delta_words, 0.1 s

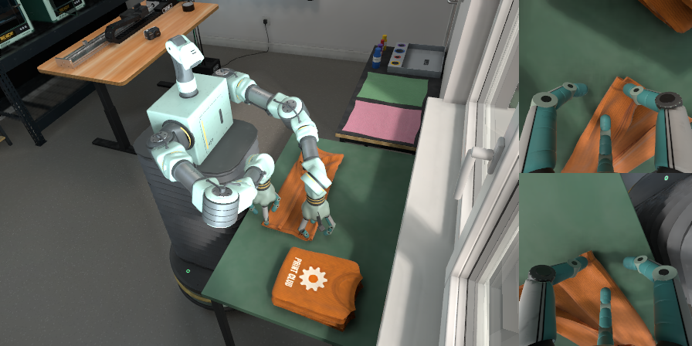R -71 1072 927, 0 100 0, -10 0 100, 60, tips 0 -38 147, 32 19 147, -33 19 147. L 102 1072 846, 0 100 0, -82 0 -58, 59, tips 0 38 146, 33 -19 146, -33 -19 147. Base. Camera 1094, -6 68 73, 100 9 0

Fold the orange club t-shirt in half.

R down 7 away 2 open 1t500500500i500500500m500500500 L down 7 away 2 tipaway 0 open 1t500500500i500500500m500500500 B500500500
